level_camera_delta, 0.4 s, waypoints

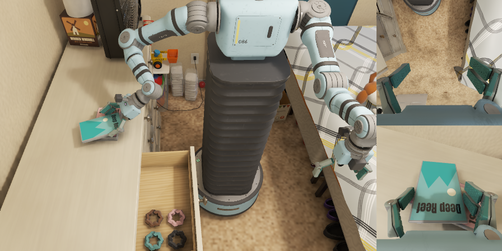R -328 844 741, -80 54 -25, -35 -10 93, 105. L 458 772 460, 0 100 0, 100 0 1, 120. Camera 1087, 0 76 65, 100 1 0

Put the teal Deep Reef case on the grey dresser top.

R500472499500500500485 L500500500
